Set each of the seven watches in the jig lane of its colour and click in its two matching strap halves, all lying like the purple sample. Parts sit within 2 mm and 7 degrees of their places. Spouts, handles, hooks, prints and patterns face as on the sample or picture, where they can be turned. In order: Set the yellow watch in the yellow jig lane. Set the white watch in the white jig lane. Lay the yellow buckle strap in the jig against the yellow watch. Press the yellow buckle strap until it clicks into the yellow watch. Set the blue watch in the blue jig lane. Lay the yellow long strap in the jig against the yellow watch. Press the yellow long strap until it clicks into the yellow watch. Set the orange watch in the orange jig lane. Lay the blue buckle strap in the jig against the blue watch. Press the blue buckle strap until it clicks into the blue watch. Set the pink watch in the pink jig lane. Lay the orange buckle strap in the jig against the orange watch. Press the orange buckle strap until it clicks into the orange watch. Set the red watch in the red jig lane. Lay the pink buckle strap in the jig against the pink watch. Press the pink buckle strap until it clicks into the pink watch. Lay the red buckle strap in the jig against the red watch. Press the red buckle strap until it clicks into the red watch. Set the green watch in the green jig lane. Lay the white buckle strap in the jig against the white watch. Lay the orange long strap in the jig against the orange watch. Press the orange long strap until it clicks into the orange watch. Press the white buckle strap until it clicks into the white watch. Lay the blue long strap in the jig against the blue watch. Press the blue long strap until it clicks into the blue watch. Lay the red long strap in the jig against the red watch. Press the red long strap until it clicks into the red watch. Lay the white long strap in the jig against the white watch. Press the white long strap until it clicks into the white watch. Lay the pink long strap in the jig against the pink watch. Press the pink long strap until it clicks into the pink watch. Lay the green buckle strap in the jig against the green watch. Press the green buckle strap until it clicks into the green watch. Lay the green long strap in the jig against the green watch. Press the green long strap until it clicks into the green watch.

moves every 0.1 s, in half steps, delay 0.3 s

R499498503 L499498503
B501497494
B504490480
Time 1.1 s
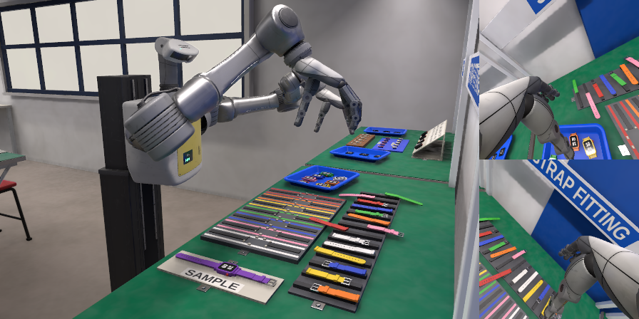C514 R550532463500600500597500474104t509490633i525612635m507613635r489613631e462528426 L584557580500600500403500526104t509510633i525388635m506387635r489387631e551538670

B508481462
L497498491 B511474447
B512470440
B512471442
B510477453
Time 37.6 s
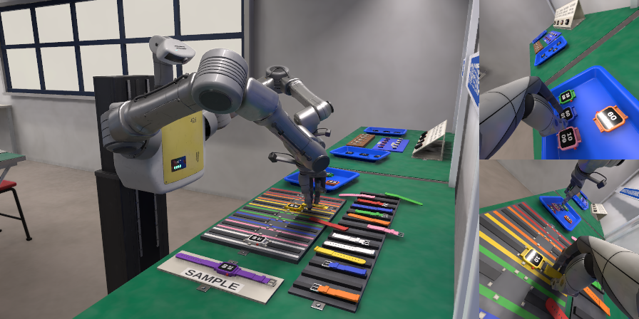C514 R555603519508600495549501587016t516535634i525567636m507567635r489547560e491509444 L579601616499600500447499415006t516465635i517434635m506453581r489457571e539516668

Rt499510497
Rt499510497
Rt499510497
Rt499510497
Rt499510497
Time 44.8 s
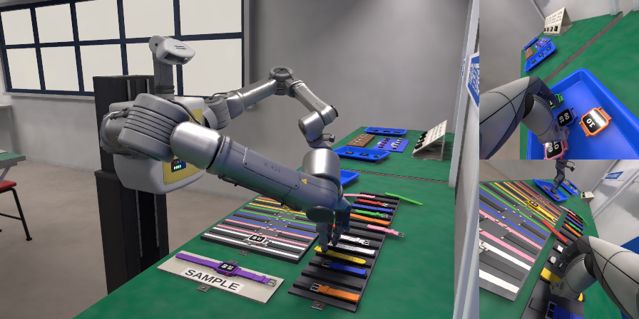C514 R553604455500600500556500583029t515528634i526573636m507573635r489543571e462527414 L585605611500600500441500419028t514480634i516418636m506453580r489457571e544517664

L499512502
L499516502
L498516501t500498500i500503500
L498512501t501495500i500507500
L498506501t501495500
L498502501t501495500i500507500
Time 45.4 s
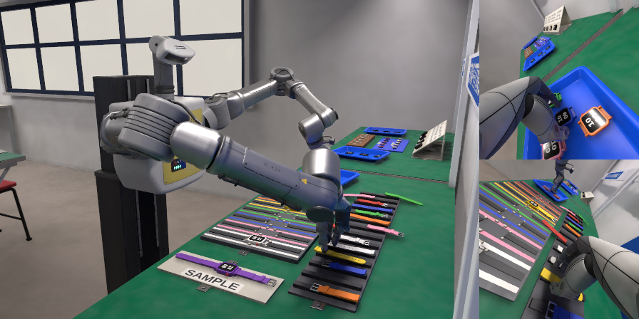C514 R553604455500600500556500583029t515528634i526573636m507573635r489543571e462527414 L585608612500600500441500419028t514480634i516419636m506453580r489457571e545518664

Lt500499500i500503499
Lt500497499i500506498m500500499r500500499
Lt500492498i501510497m500500497r500500497
Lt501488497i502512497m500500496
L496496499t501488498r500500497
L496482499t501488498i501511498m500500497r500500497
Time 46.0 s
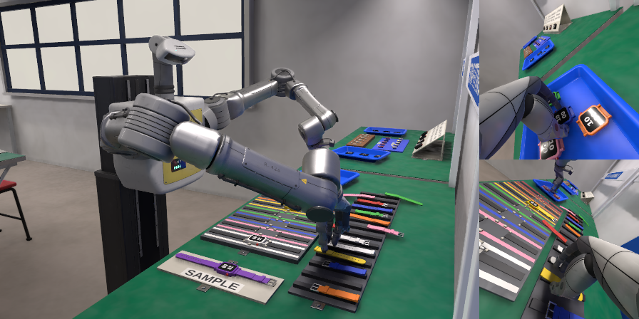C514 R553604455500600500556500583029t515528634i526573636m507573635r489543571e462527414 L585610612500600500441500419021t514476634i516425635m506453580r489457571e545519663

L497468497t501489498m500500497r500500497
L492454488500490500500t501489498m500500497r500500497
L484450475500478500500t500489498m500500497r500499497
R498498499 L473460452500460500500t500489498m500500497r500499497e543488441
L462478430500442500500t501489498m500500497r500499497e565494411
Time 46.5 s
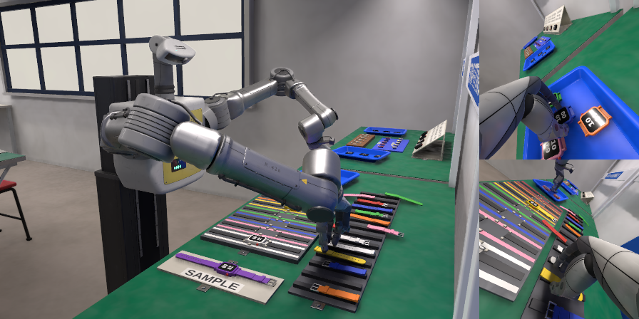C514 R553604455500600500556500583029t515528634i526573636m507573635r489543571e462527414 L585607612500600500441500419019t514475634i516426635m507453575r489457566e544518664

L453490407502426501500t501489498m500500497e579506387
L445496393501414502500t501489498m500499497r500499498e576514377
L439500389501408502500t501489498e563506375
L439500389500404500500t501489498r500498499e549508385
L439498389500404500500t501489498e536518406
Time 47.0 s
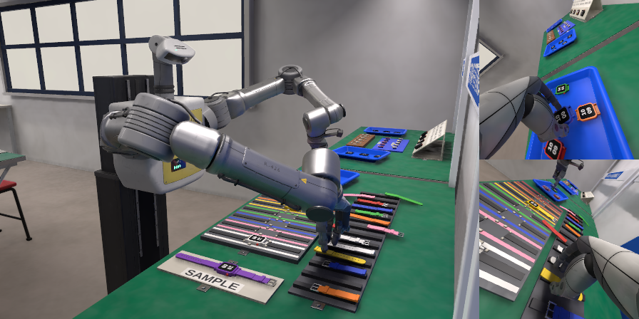C514 R553604455500600500556500583029t515528634i526573636m507573635r489543571e462527414 L578599598501600500478500402019t514475634i516426635m507453570r489455562e555516649

L439500389498406501500t501489498e528526425
L439500389497406503500t501489498e521526439
L439500389496406501500t500489498e517528453
L439500389498404501500t500489498e514532464
L439500389498404501500t500489498
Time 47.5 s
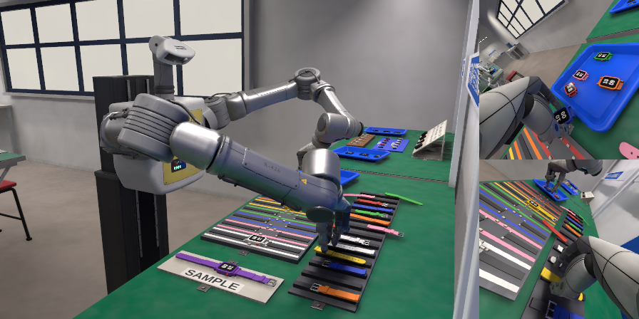C514 R553604455500600500556500583029t515528634i526573636m507573635r489543571e462527414 L563599569501600501557500418020t514475634i516426635m507452568r489453560e567519623

L441500388496404501500t500489498
L442500390496406501500t500489498
L440500391496406501500t500489498
L440498391496404499500t500489498
L440498391496406499500t500489498e498476465
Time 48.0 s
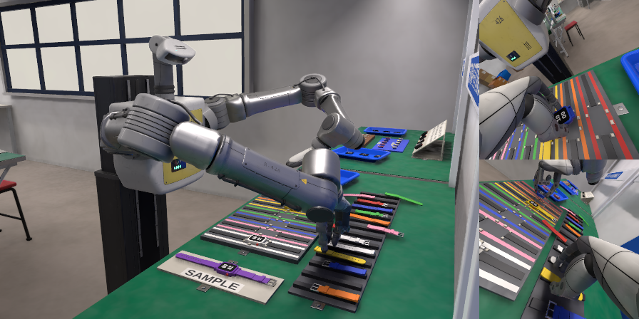C514 R553604455500600500556500583029t515528634i526573636m507573635r489543571e462527414 L548599540501600502599499488020t514475634i516426635m507452568r489453560e570524613

L443500394494408500500t500488498e491456448
L449508407494420500500t500488498
L459516425496436499500t500489498
L473522452496456501500t500489498
L484522474496474499500t500489497
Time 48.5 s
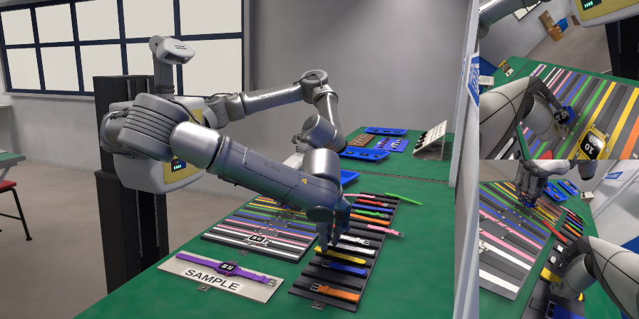C514 R553604455500600500556500583029t515528634i526573636m507573635r489543571e462527414 L533599512500600502576498565020t514475634i516426635m507452568r489453560e569518603

L493516490496488499500t500489497
Lt500489498
Lt500489498
Lt500489498
Lt500489498
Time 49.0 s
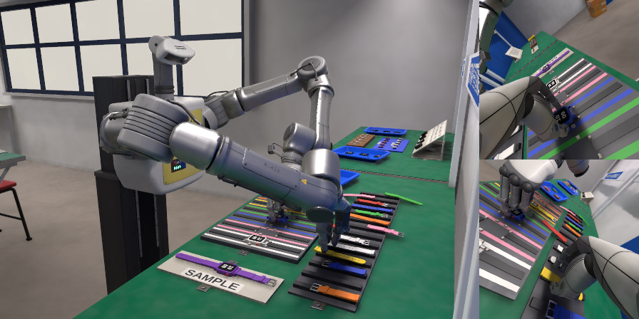C514 R553604455500600500556500583029t515528634i526573636m507573635r489543571e462527414 L527604500500600501549499587020t514475634i516426635m507452568r489453560e565509590

Lt500489498
L499498502t500489498
L497498505t500488498
Lt500488498
Lt500489498
Lt500489498
Lt500489498
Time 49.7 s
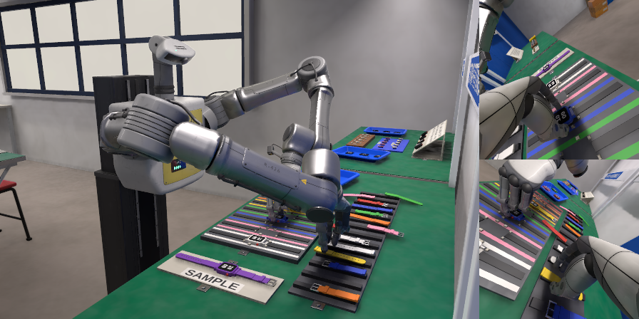C514 R553604455500600500556500583029t515528634i526573636m507573635r489543571e462527414 L527604500500600500549500587020t514475634i516426635m507452568r489453560e565509590

L498502501499500496500t500489497
L499508498497498490500t500489497
L498510499497498489500t500489498
L498508501t500489498
L499506502t500489498
Lt500488498
R499502502 L499502502501500502500t500488498
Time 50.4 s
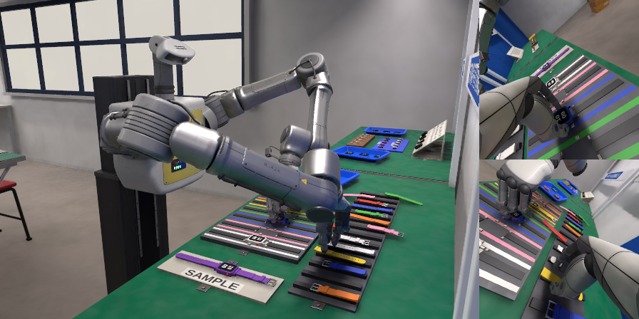C514 R553604455500600500556500583029t515528634i526573636m507573635r489543571e462527414 L527606500505600498548499588020t514475634i516426635m507452568r489453560e563506587

R496508501 L498502501504500507500t500489498
R496514501 L499502502505500511500t500494499i501506499
R498516501 Lt500500499i500501500
R501514502t500503500i500495500m500497500 Lt500501500i500499500
R499510502t501506500i500494500m500493500
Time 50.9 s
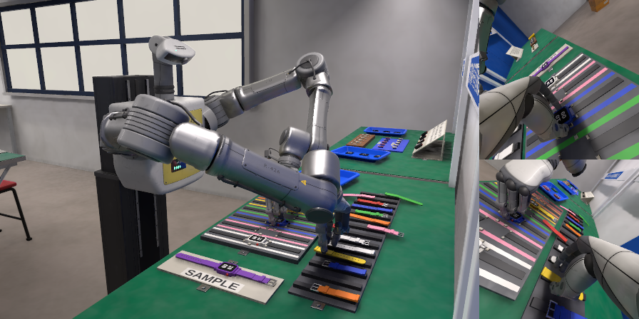C514 R553605455500600500556500583029t515528634i526573636m507573635r489543571e462528414 L527607500504600499548499588020t514475634i516426635m507452568r489453560e564507586

Rt501509500i500494500m500495500 L498498501t500501500i500499500
Rt501504500i500494500m500495500 L498494501i500499500
Rt500499500i500497500 L499486502t499504500i500495500m500500501
Rt500503499i499497499m500497499 L499476502i500494500m500501506r500502505
R498500501t501509497i499496498m500497498r500500497 L502472508t500502500i500496500r500503507
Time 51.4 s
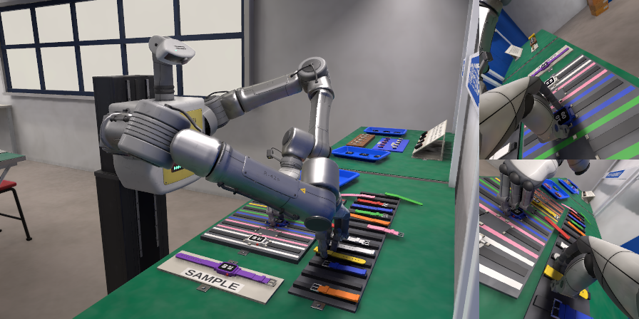C514 R553608455500600500556500583019t516533634i526568636m507568635r489543571e463530414 L527607500501600501548499588023t514477634i516425635m507452568r489453560e565510588

Rt501513496i499496498m500496498 L507474517m500500507r500503507
R499490502t501511497r500500497 L521480535m500500506r500501506
R499476504t501511497i499494498m499495498r500500497 L536484558m500500505
R498458509499492498500t501510497r500500497 L552488584
R496444520499480498500t501510497r500501497 L563494604500502500500m500500502r500500501
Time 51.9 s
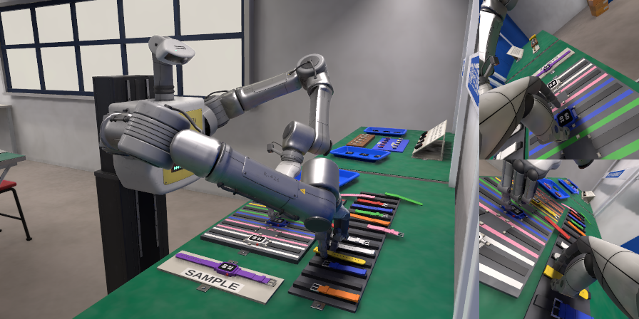C514 R552608455500600500556500583016t516534634i525566635m507566635r489543569e463530414 L527602501501600501548499588028t514480634i516419636m507453574r489456567e565507591

R490444536499464498500t500510497r500501497 L572498614r500500501
R486458552498446501500t500510497r500501497 L575500617
R484476563498428499500t500510497r500501497 L575500617500502500500
R481490577499414498500t500510497 L574498616
R477498582501408498500t500510497r500501498 L575500617502502501500
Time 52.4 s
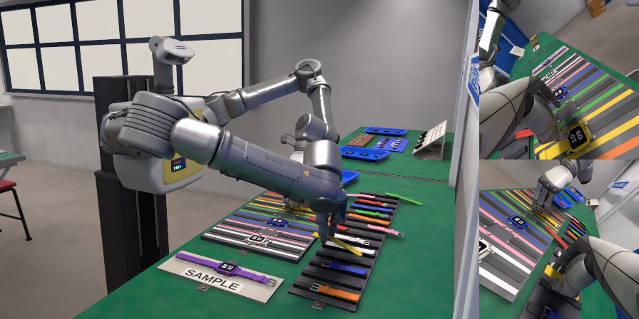C514 R552598459501600500544500590016t516534634i525566635m506566635r489544564e463526415 L541600523501600500549500587028t514480634i516419636m507453580r489457571e565512619

R475500585500406500500t500510497r500501499 L575500617
R477500582500406500500t500510497r500501499 L574500616502502499500
R477500584502406499500t500510497 L574498615
R477500584502406499500t500510497 L574498615502502499500
R477500582502406499500t500510497e575496584 L574498615
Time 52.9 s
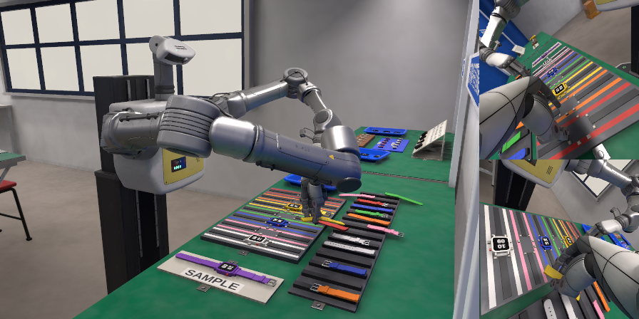C514 R547595477503600501472500596016t516534634i525566635m506566635r489546560e478528424 L561600553500600500550500587028t514480634i516419636m507453580r489456571e555519650

R477500582502406499500t500510497 L573498610502502499500
R475500583502406499500t500510497 L566498603502502499500
R477498582502406499500t500510497 L555504586
R477498582502406499500t500510497 L542512563502502499500
R477498582502408501500t499510497 L526520538
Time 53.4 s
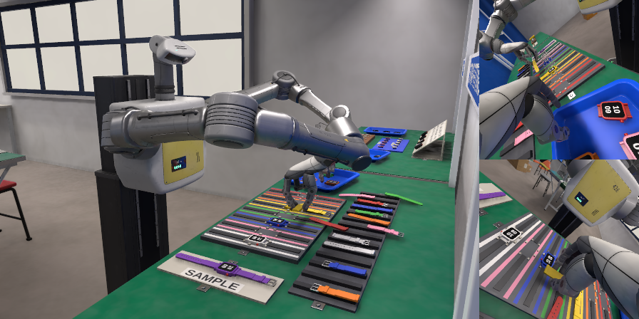C514 R542595499503600505410500543016t516534634i525566635m506566635r489546560e497528443 L580600582500600499551501586028t514480634i516419636m507453580r489456571e545522665

R477498582502408501500t499510497e538464612 L511522517
R478500580502410501500t499510497e527440619 L501518504e509502489
R477502578502412499500t499510497e518444616
R478512567502422501500t499510497e514472594 L498498499
R483530553501438502500t499510497e513504571 L498498499
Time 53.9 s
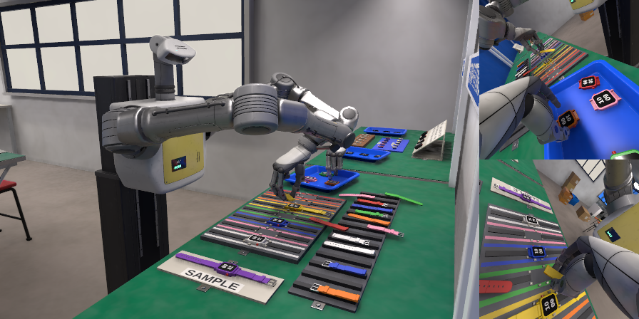C514 R536596520497600507408500461016t516534634i525566635m506566635r489546560e509523468 L590604597500600500552500585028t514480634i516419636m507453580r489456571e544524667

R489540534500458500500t499510497
R493538519502478499500t499510497
R496526507502490499500t499510497
Rt499510497
Rt499510497
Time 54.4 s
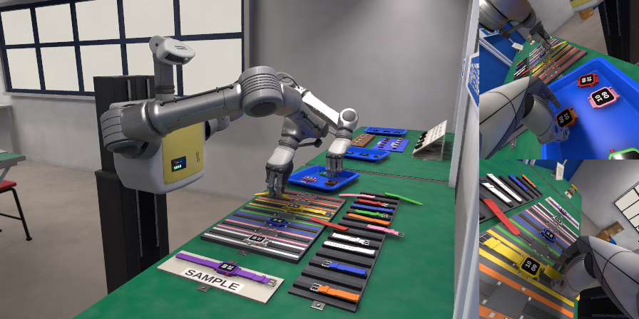C514 R532601536492600504448499415016t516534634i525566635m506566635r489546560e513517489 L590605597500600500552500585028t514480634i516419636m507453580r489456571e544524666

R498498499t499510497
Rt499510497
Rt498510497
Rt498510497
Rt498510497 L497496497
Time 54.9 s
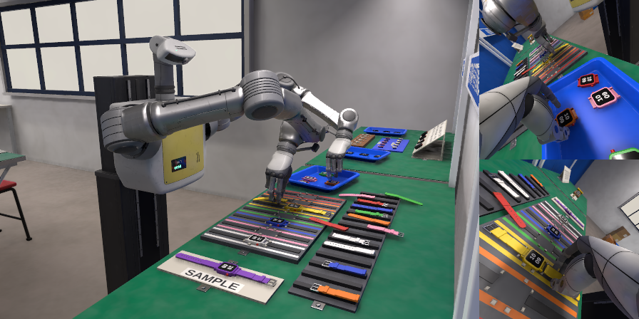C514 R532605537491600505452500412016t516534634i525566635m506566635r489546560e514519491 L590605597500600500552500585028t514480634i516419636m507453580r489456571e544524666

Rt498510497
Rt498510497
Rt498510497 L498498499
Rt498510497
Rt498510497
R499500490499500502500t498510497
R500500479t498510497
R499502482499500502500t498510497
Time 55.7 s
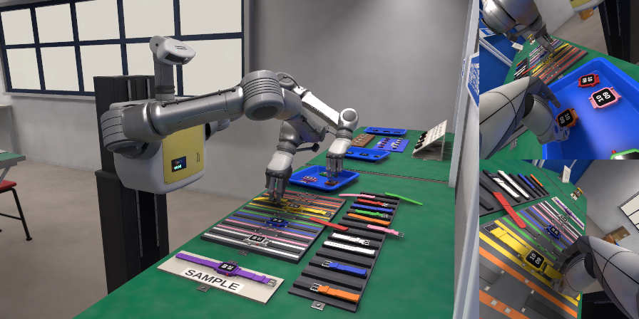C514 R532605537491600505452500413016t516534634i525566635m506566635r489546560e514519490 L590605597500600500552500585028t514480634i516419636m507453580r489456571e544524666

R498504492t498510497
R498506501t498510497
R498506501t497510497
R498504501t497510497
R498502501t497510497
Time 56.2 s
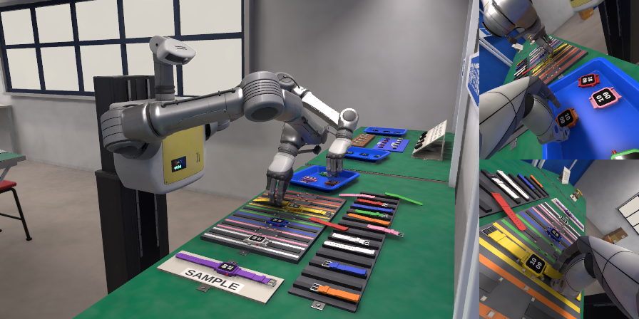C514 R532606534490599504452498413016t516534634i525566635m506566635r489546560e514520489 L590605597500600500552500585028t514480634i516419636m507453580r489456571e544524666

Rt497510497
R498500499t498507498i500496499m500496499
R498500499t499502500i500499500m500499500
R498502499t500499500i500501500m500501500
hold
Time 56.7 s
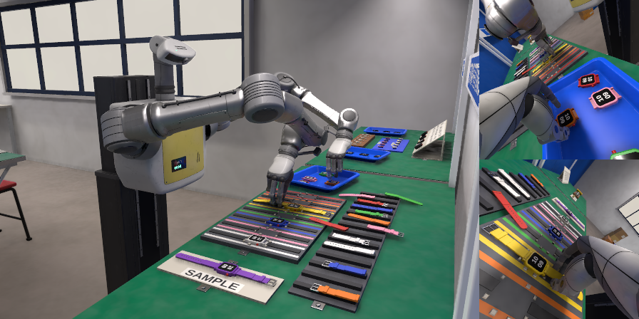C514 R532607535490599504452498413016t516534634i525566635m506566635r489546560e514521489 L590605597500600500552500585028t514480634i516419636m507453580r489456571e544524666

R496498499i500501500m500501500
R496488499t500499500i500502500m500501500
R497478497498498499500t500497500i500504500m500503500
R500472487489498499500t499496500m500504500
R500476479480498498500t500497500i500504500m500504500r500499504e495470533
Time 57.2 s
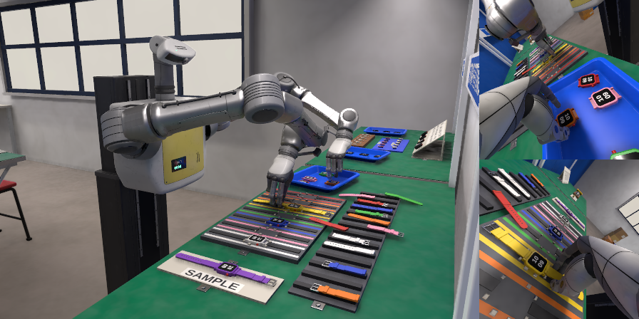C514 R532607534490599504452498413019t516532634i526567635m506568635r489546560e514521489 L590605597500600500552500585028t514480634i516419636m507453580r489456571e544524666

R501490475476500497500r500497507e495468547
R501500475476500497500i500502500r500497507e499484544
R504508480483500499500m500501500r500499506e502504527 L498504499
R507512488r500500504 L497512497
R505518494r500500503 L498516499
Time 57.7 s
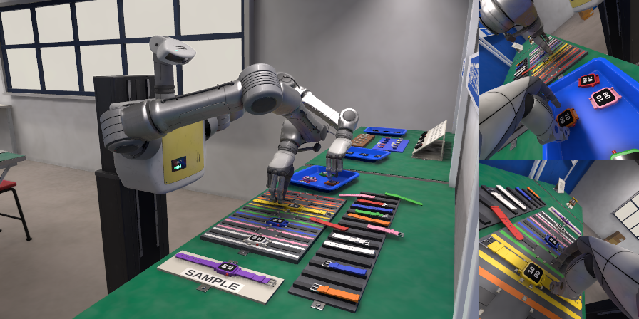C514 R533603530491599492453489413027t515529634i526572635m507572635r489545564e513515494 L590605597500600500552500585028t514480634i516419636m507453580r489456571e544524666

R501522498 L498516499t500499500i500502500
R501528498t500498501 L498512501500500500500t501495500i500506500
R500534494 L499508498
R500534492t499495502 Li500506500
R499530490t498492503 Lt501497500i500505500
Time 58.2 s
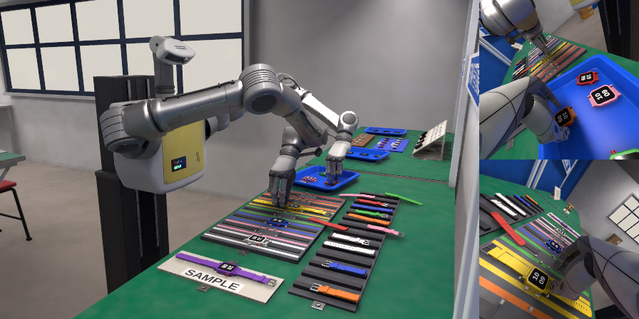C514 R534605528492599485452483414026t515531633i526573635m507573635r489543571e513516498 L590608597500600500552500585028t514480634i516419636m507453580r489456571e545525665

R497516489t498490504 Lt500499500i500503499
R495502491t498489504 L499500498t500494499i501506498m500500498r500500498
R496492493t498489504 Lt500490498i501510497m500500496r500500497
R496484495t498490502 L498496501t501489498i501510498r500500497
R498478488 L496482501t501489498i501510498m500500497r500500497
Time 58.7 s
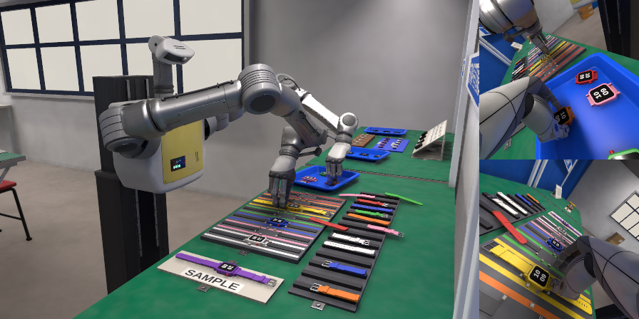C514 R534605528493599486453485413024t516533632i526573635m507573635r489543571e513516497 L590609597500600500552500585021t514476634i516425636m507453580r489456571e546525665

R503478474500500500500t500501499 L496466499500502500500t500489498m500500497r500500497
R513482446502500499500t501505499 L491452492500510500500t500489498m500500497r500500497
R521486416503500497500t501506499 L487448483500524500500t500489498m500500497r500500497
R529492389505500496500t501504499 L479460471500544500500t500489498m500500497r500499497
R535496373505500496500 L471478461500562500500t500489498m500500497r500499497
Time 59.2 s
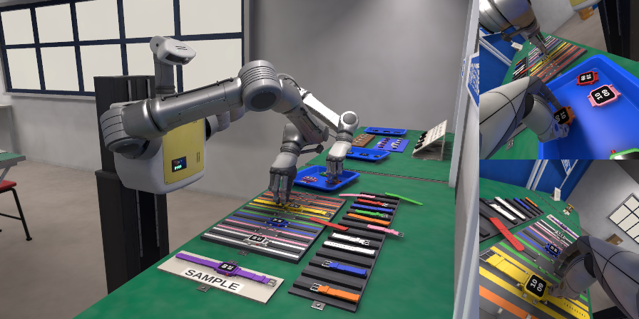C514 R535602525492599485453483414035t514522636i526573635m507573635r489543571e512513494 L590607597500600500553500585019t514475634i516426635m507453575r489456567e545524665

R539498365505500496500e477492415 L464492448500580500500t500489498m500500497r500499497
R538498363505500496500e474494420 L458498444502592501500t500489498m500499497r500499498
R538496363505500496500e473502423 L455498440502598501500t500489498
R538498361507500496500e472506427 L454498439500600500500t500489498r500498499
R538498363507500494500 L454500439500600500500t500489498
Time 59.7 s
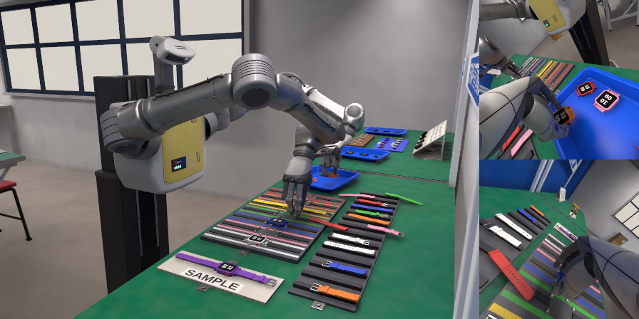C514 R543600497494599490452488413029t515528634i526573635m507573635r489543571e507510474 L584599589501600499584500555019t514475634i516426635m507453570r489455562e551523658

R538498363505500494500 L454498438502600499500t500489498e542494398
R539498365505500494500 L454498439502600501500t500489498e537492393
R536498370505500494500 L454498439502598501500t500489498e529488395
R529504389503500495500 L454498439500598500500t500489498e521488398
R524510413503500495500 L454498439500598500500t500489498e516488399
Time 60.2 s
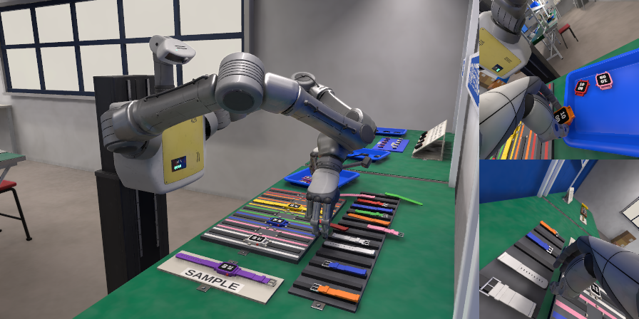C514 R554600462497600496452495413029t515528634i526573635m507573635r489543571e499510455 L574599574501600499595499470020t514475634i516426635m507452568r489453560e564522635

R515516445 L455498440500598500500t500489498e510490401
R508516470 L455498440500596500500t500489498e499472400
R503512489 L455498440500596500500t500489498e489458401
L456498444500594500500t500489498e486462410
L461506453500580500500t500489498e492488431
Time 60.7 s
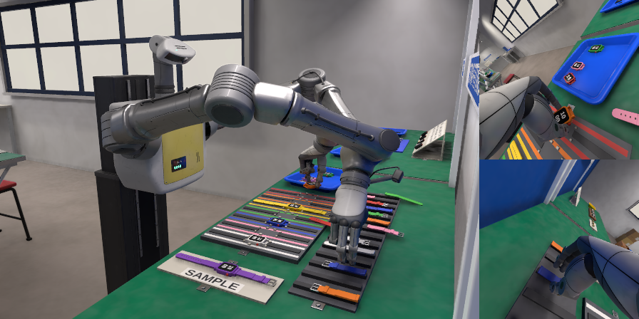C514 R561602436499600500451500413029t515528634i526573635m507573635r489543571e496516446 L563599558500600500537500407020t514475634i516426635m507452568r489453560e569518610

L470516461500564500500t500489498e496502445
L480524475500544500500t500489498
R499500502 L487524485499526498500t500489498
L492514494t500489498
L496504499498502501500t500489498
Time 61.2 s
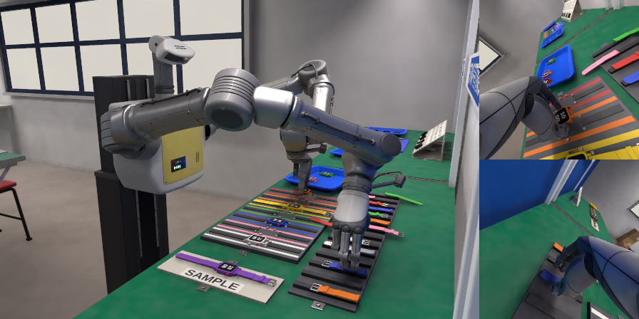C514 R562604434500600500451500413029t515528634i526573635m507573635r489543571e496517446 L553601545500600500462500407020t514475634i516426635m507452568r489453560e566512590

Lt500489498
Lt500489498
L498498501500500500500t500489498
Lt500489498
L500498500t500489498
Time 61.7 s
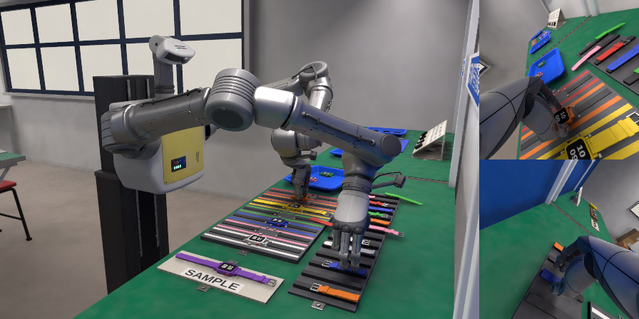C514 R562604435500600500451500413029t515528634i526573635m507573635r489543571e496517446 L551604543500600500451500413020t514475634i516426635m507452568r489453560e566513587

R499498502 L501498502t500489498
Lt500489498
Lt500489498
Lt500489498
R496498501 Lt500489498
R496502501 L498502501499500496500t500489498
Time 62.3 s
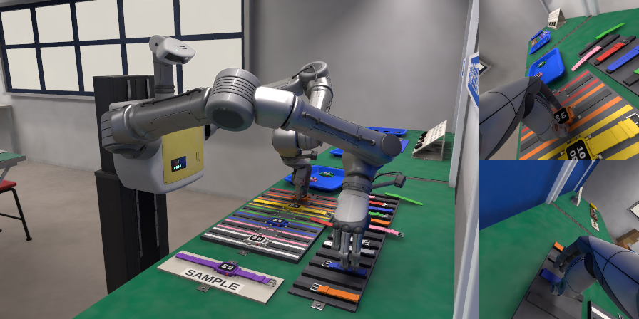C514 R562604435500600500451500413029t515528634i526573635m507573635r489543571e497518446 L551604543500600500451500413020t514475634i516426635m507452568r489453560e566513587

R498508501 L500506500494498493500t500489497
R498514501 L500510500493498492500t500489497
R498516501 L502510499t500489498
R496514501t501503500i500497500m500497500 L498506501t500489498
R496510501t501507500i500493500m500493500 L498502501t500489498
R498506501t501504500i500495500m500495500 L499500502501500504500t500489498
Rt501504500i500495500m500495500 L499502502503500510500t500489498
